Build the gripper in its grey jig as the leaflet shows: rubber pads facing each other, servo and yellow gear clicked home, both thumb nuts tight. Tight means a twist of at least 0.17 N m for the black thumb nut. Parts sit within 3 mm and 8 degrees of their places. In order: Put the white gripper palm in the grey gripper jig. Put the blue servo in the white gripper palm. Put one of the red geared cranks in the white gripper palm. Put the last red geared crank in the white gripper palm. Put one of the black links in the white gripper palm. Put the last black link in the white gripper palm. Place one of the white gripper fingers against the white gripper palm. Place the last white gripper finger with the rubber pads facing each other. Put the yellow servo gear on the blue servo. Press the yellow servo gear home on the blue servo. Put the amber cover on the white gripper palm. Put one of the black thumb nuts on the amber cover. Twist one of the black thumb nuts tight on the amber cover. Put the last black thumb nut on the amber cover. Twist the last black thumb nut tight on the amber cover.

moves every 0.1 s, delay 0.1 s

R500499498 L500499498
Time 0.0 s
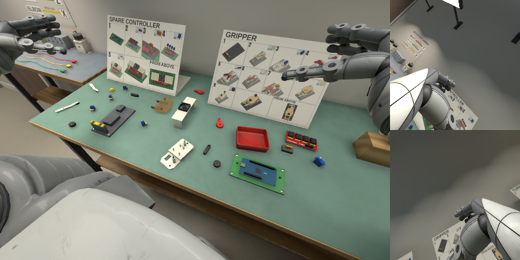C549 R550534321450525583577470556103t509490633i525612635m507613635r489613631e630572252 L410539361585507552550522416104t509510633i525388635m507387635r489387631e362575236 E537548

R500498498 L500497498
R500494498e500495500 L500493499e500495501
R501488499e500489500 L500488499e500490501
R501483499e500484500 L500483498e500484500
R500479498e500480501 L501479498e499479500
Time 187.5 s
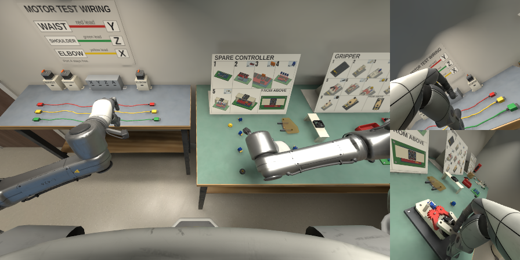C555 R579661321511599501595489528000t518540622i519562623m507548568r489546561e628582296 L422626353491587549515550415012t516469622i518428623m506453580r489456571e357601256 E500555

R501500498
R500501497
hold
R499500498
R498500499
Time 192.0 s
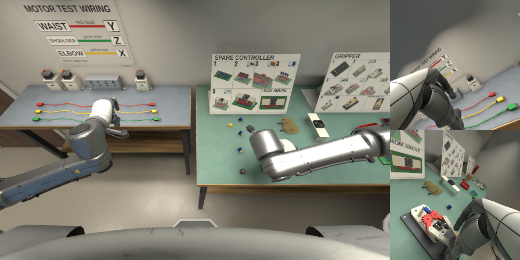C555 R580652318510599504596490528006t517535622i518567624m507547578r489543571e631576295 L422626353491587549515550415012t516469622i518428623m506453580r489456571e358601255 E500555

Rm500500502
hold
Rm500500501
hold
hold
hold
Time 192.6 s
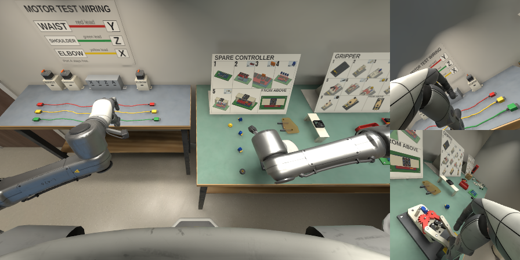C555 R580652318510599504596490528006t517535622i518567624m507547580r489543571e631576295 L422626353491587549515550415012t516469622i518428623m506453580r489456571e357601256 E500555

hold
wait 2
R498497503499495502500t499496500i499504500
R496493507497489505500t499493500i499507500
R493489514495481508500t499491500i499509500
R491486520493474511500
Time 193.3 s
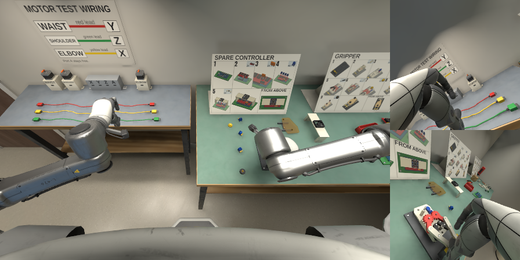C555 R578650321503600500591497542015t516529622i517573624m507547580r489543571e633570294 L422626353491586549515550415012t516469622i518428623m506453580r489456571e357601255 E500555

R488485526492468512500e515461489
R486485529491464511500e512463490
R484488531491462510500e507468494
R482491531492461508500e502476499
R482494532494461506500e497481506
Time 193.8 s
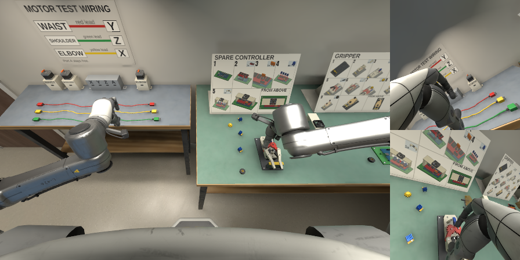C555 R570644335492598480547521586020t516525622i517577624m507547580r489543571e637554291 L422626353491586549515550415012t516469622i518428623m506453580r489456571e357601256 E500555

R481496532495460504500
R480499531497460503500
R480498531499460503500
R480498531501460503500
R480498530503460503500e483490520
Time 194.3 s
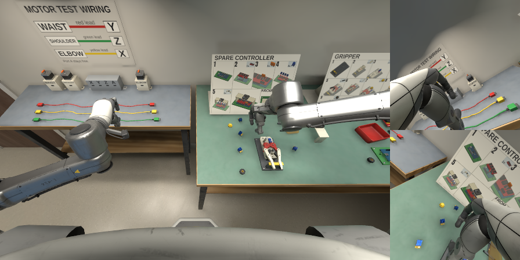C555 R560644352506596473477527594020t516525622i517577624m507547580r489543571e632549299 L422626353491587549515550415012t516469622i518428623m506453580r489456571e357602255 E500555

R481501529504460503500
R482503528506461504500
R482508527506463506500
R484514525506465508500
R488518521506470509500
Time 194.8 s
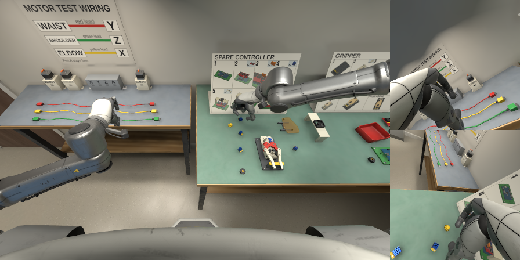C555 R552646365512598487424518563020t516525622i517577624m507547580r489543571e623544308 L422625353491586549515550415012t516469622i518428623m506453580r489456571e357601256 E500555

R491519519507476509500
R491520517506478509500
R491522514505478509500
R493523511504480509500
R497520507503488506500
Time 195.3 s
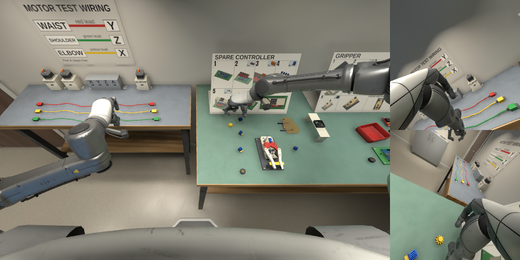C555 R546657376499600499403499525020t516525622i517577624m507547580r489543571e616555314 L422625353491587549515550415012t516469622i518428623m506453580r489456571e357601255 E500555

R498515502502495503500
R499507499
hold
hold
hold
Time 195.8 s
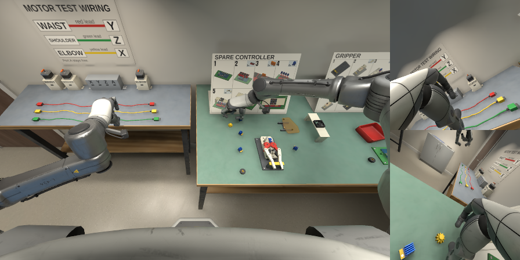C555 R545663377495600501402495518020t516525622i517577624m507547580r489543571e614568313 L422625353491586549515550415012t516469622i518428623m506453580r489456571e357601255 E500555

R500504495500494500500
R499510491500488500500
R499516490500486500500
R499518491500488500500
R500518494499493500500
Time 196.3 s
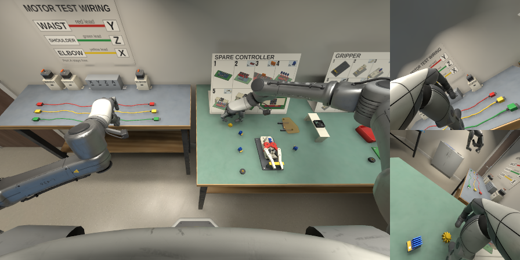C555 R545669374494600500400494500020t516525622i517577624m507547580r489543571e612575313 L422625353491587549515550415012t516469622i518428623m506453580r489456571e357601255 E500555

R500514497
R500508499
hold
hold
hold
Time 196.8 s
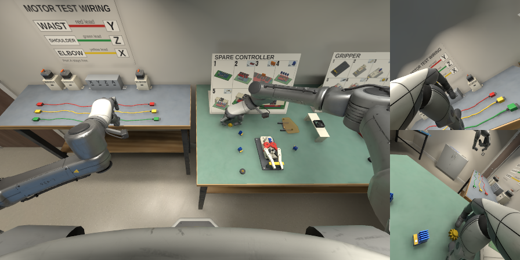C555 R545673374495600499400495498021t516525622i517577624m507547580r489543571e610578314 L422625353491586549515550415012t516469622i518428623m506453580r489456571e357601255 E500555

Rt500502501i500498500
Rt501505501i501495500
R500500499501500500500
Rt501505500i501495500
R500501498500500500500t501505500i500495500
Rt501505500i500495500
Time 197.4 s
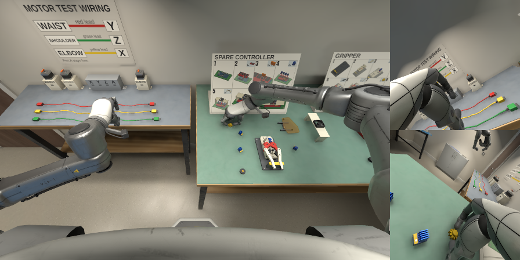C555 R545673374495600500400495498013t516529622i518570624m507547580r489543571e610578314 L422625353491587549515550415012t516469622i518428623m506453580r489456571e357601255 E500555

Ri500495500
Rt501504500i501495500
Rt500500501i500499499
Rt500503499i501497498m500500499r500500499
Rt500505498i501495497m500500496r500500497
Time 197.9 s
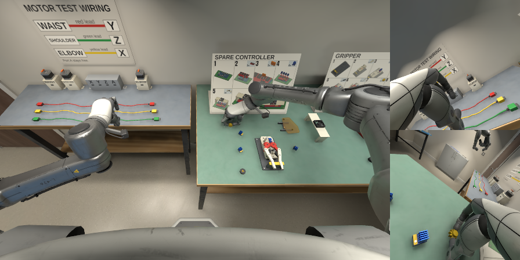C555 R545673374495600500400495498008t517533622i518567624m507547580r489543571e610578314 L422625353491586549515550415012t516469622i518428623m506453580r489456571e357601255 E500555

Rt500505499
Rt500505499m500500497r500500497
R500498499i500495499m500500497r500500497
R500490499t500504499m500500497r500500497e499492503
R500481499t500505499m500500497r500500497
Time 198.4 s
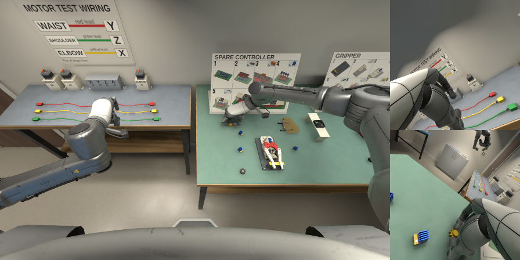C555 R545672373495600499400495498007t517533622i518566623m507547574r489543566e610577314 L422626353491587549515550415012t516469622i518428623m506453580r489456571e357601255 E500555

R500477499t500505499i501495498m500500497r500501497
R500481498
R501488500t500506499m500500497r500501497
R500495499
Rm500501497r500501498
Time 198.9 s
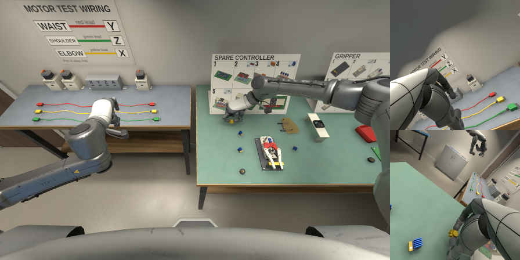C555 R545665374495600500400495498007t517534622i519566623m507547570r489545562e613572314 L422626353491586549515550415012t516469622i518428623m506453580r489456571e357601255 E500555

hold
hold
Rr500501499e501513495
Re502525491
Re502533487
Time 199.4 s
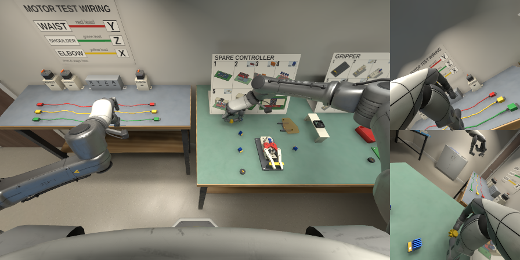C555 R545665373495600499400495498007t517534622i519566623m507548568r489546560e613574313 L422626353491587549515550415012t516469622i518428623m506453580r489456571e358601255 E500555

R500500499e500535486
Re497536486
Re494535486
Re491535486
Re488535487
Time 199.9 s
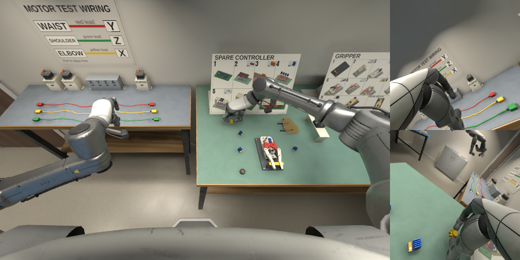C555 R544665373495600500400495498007t517534622i519566623m507548568r489546560e613594303 L422626353491587549515550415012t516469622i518428623m506453580r489456571e357601255 E500555

Re489525492
hold
hold
hold
R501489499
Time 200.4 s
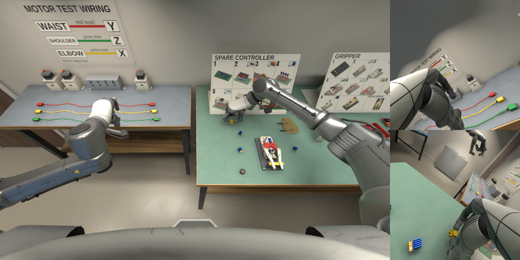C555 R544665373495600499400495498007t517534622i519566623m507548568r489546560e611601301 L422626353491587549515550415012t516469622i518428623m506453580r489456571e357601255 E500555

R504480497501501500500
R517477488505507500500
R531479477509513500500
R543479468509518501500
R549479464507521501500
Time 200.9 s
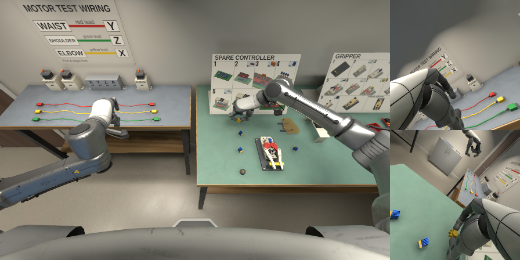C555 R553655368496600509401495510007t517534622i519566623m507548568r489546560e622597292 L422626353491587549515550415012t516469622i518428623m506453580r489456571e358601255 E500555

R552487463503522501500
R552494464499522501500
R551499467494522501500
R547502470491520501500
R534512477491515501500
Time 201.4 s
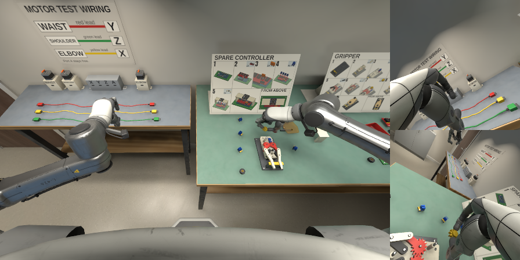C555 R579651351499600509412495548007t517534622i519566623m507548568r489546560e643588262 L422626353491587549515550415012t516469622i518428623m506453580r489456571e357601256 E500555

R521521486493509501500
R510523494496504500500
R503517498
R500509498
hold
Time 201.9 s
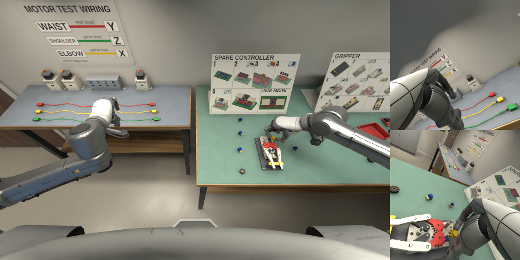C555 R587660345498600501419498558007t517534622i519566623m507548568r489546560e645588255 L422626353491587549515550415012t516469622i518428623m506453580r489456571e357601256 E500555

hold
hold
hold
hold
R499500500
R499501499t501506497i501495499
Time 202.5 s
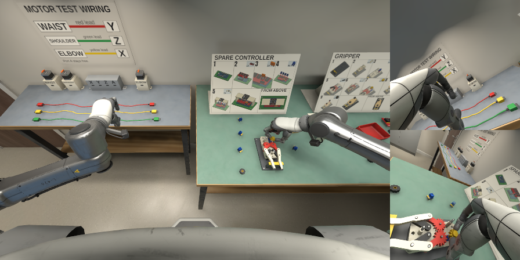C555 R587660345499600501419498558007t517534622i519566623m507548568r489546560e645588255 L422626353491587549515550415012t516469622i518428623m506453580r489456571e357601256 E500555

R499502499
R499502499
R500503499
R500503499
R500502499
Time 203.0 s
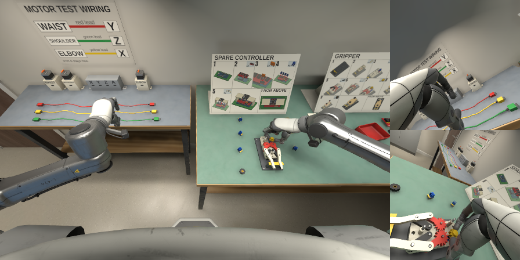C555 R587662345499600501419499558007t517534621i519567624m507548568r489546560e644589255 L422626353491586549515550415012t516469622i518428623m506453580r489456571e357601256 E500555

R500501500
R499501500
R498500499
R499500498
R500501497
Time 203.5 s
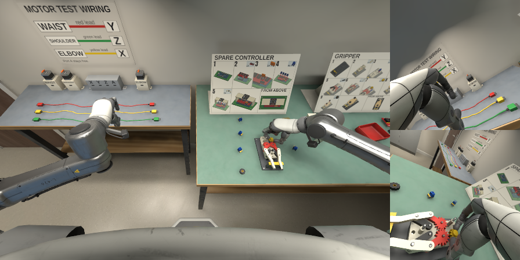C555 R587663345499600501418499558007t517534621i519567624m507548568r489546560e644590255 L422626353491586549515550415012t516469622i518428623m506453580r489456571e357601256 E500555

hold
R501501499
R501502499
R500503499
R499504499
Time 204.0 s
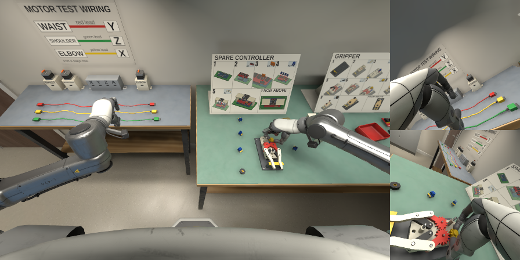C555 R587663345499600501419498558007t517534621i519567624m507548568r489546560e644590255 L422626353491586549515550415012t516469622i518428623m506453580r489456571e357601256 E500555

R499504499
hold
hold
R499502499
R499503499
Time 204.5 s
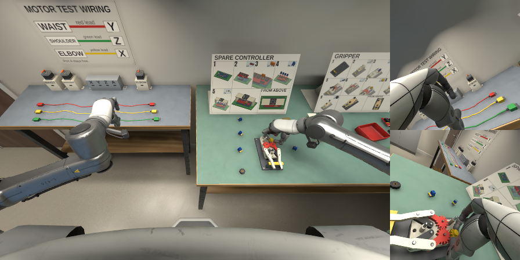C555 R587664345499600501418499558007t517534621i519566624m507548568r489546560e644591255 L422626353491586549515550415012t516469622i518428623m506453580r489456571e357602256 E500555

hold
hold
R500499499t501505500i500495498
hold
hold
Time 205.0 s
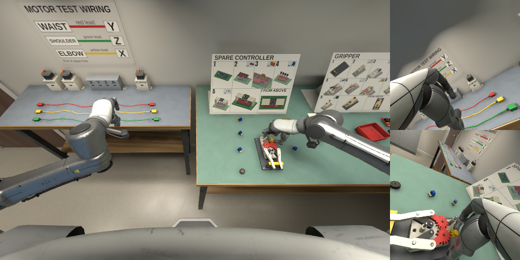C555 R587664345499600501418499558007t517534621i519566624m507548568r489546560e644590255 L422626353491586549515550415012t516469622i518428623m506453580r489456571e357601256 E500555

hold
R500499499
hold
hold
hold
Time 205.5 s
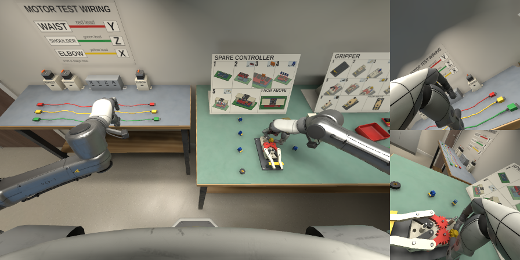C555 R587664345499600501418499558007t517534621i518566624m507548568r489546560e644590255 L422626353491586549515550415012t516469622i518428623m506453580r489456571e357601256 E500555

hold
Rt500502500i500498499
Rt500499500i500500501
Ri500501500
Rt500499500
Rt500499500i500501499
Rt500498500i500502500
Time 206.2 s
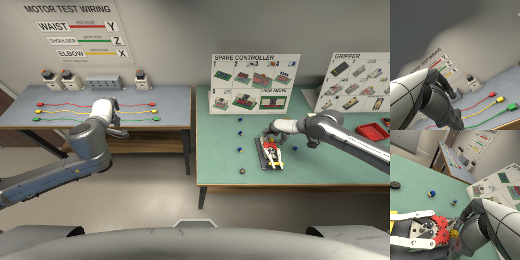C555 R587664345499600501418499558009t517532622i518567624m507548568r489546560e644590255 L422626353491586549515550415012t516469622i518428623m506453580r489456571e357601256 E500555

Rt499494500i499506500m500500501r500499501
Rt499493500i499508499m500499506r500498505
Ri499505500m500498508r500497507
Rt500499501m500499508r500498507
Rt500502500m500500506r500499506
